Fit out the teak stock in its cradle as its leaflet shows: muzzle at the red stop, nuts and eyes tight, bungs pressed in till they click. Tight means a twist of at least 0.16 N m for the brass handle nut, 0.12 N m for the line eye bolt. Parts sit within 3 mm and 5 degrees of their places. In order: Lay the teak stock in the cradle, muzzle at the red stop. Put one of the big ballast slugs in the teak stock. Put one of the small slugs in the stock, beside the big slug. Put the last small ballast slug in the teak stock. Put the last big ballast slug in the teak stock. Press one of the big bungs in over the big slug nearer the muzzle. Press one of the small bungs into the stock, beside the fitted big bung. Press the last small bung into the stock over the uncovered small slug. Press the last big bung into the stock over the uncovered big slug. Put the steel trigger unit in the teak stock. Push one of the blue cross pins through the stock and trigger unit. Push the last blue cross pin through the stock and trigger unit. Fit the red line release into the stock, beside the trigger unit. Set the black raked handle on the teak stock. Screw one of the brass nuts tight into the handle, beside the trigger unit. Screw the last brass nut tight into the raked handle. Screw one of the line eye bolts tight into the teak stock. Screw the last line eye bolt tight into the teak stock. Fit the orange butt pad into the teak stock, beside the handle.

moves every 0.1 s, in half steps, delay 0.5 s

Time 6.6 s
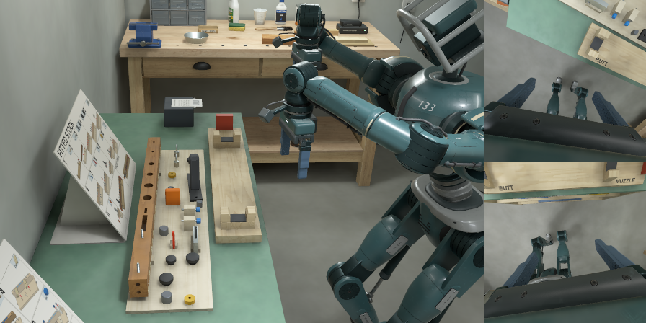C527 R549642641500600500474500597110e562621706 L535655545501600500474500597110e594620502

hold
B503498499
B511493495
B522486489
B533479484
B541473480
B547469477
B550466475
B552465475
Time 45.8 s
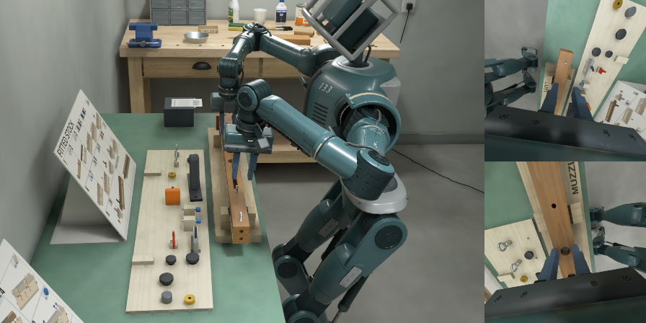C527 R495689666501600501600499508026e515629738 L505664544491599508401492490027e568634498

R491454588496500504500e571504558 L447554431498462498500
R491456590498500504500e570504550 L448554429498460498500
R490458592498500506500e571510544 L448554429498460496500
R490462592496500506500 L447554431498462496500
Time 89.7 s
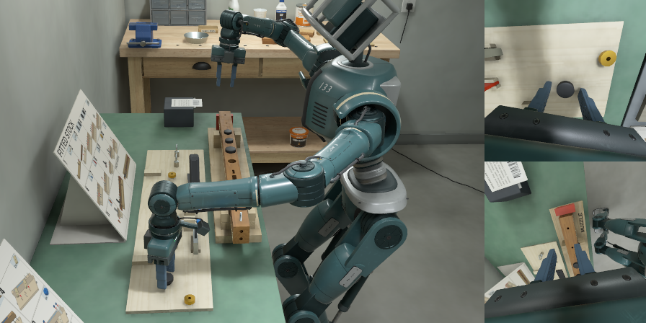C527 R491663702492599490599508507035e544631759 L464712507500600500482500402051e538646511

hold
hold
L500486500
L502470502
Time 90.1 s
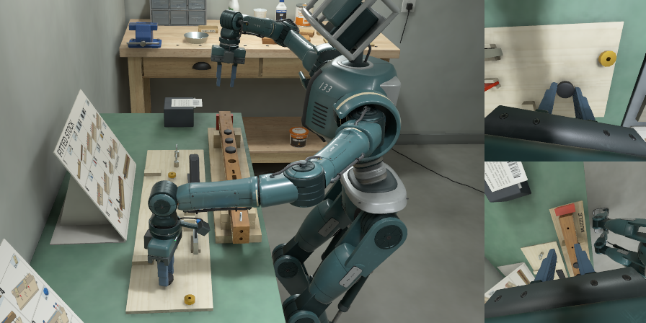C527 R491663702492599490599508507035e544631759 L464712507500600500482500402031e538646511

L507454517500506500500
L511446537500512500500e513470487
L521446564500520500500
L529452585500528500500
L532462595500534500500
L532468597500534498500
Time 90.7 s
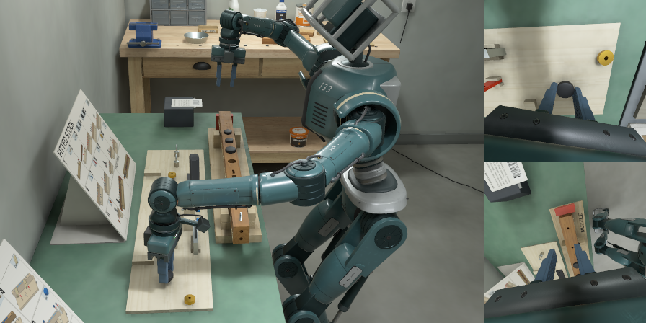C527 R491663702492599490599508507035e544631759 L464709507500600500482500402031e538645510

L532472601500534498500
L532476603500534498500
L534480603500534498500
L534480603502536500500
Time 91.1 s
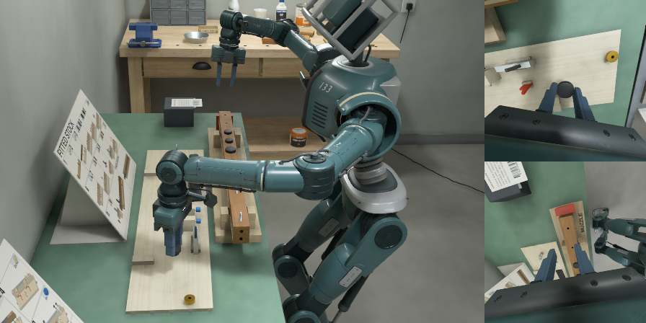C527 R491663702492599490599508507035e544631759 L469696522499600500465499406031e543639507

L532482603502536500500
L532484601500534498500e466488525
L534486601500534498500e461486531
L534488601500536500500e461486533
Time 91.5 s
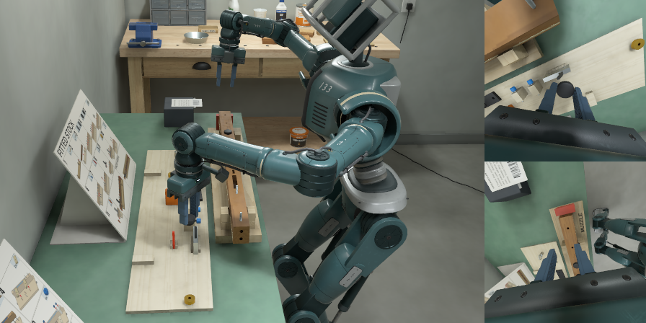C527 R491663702493599490599508507035e544631759 L476690544500600499442499419031e541638509

L534488603500536500500
L534490603500534500500
L532492603500534500500
L532494601502534500500
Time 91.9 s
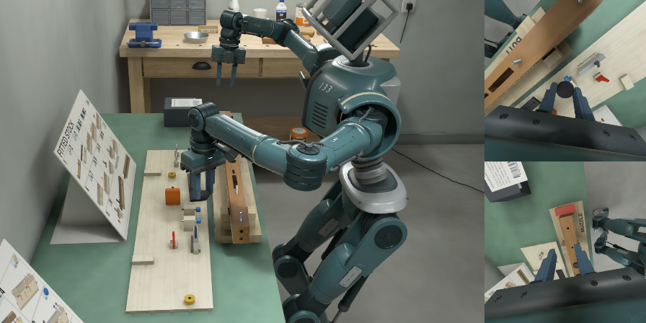C527 R491663702493599490599508507035e544631759 L483686567500600500422500437031e534635514

L534496601502534498500
L534498599500534498500
L525502580500528500500e467490561
Re502496500 L517508558500520500500
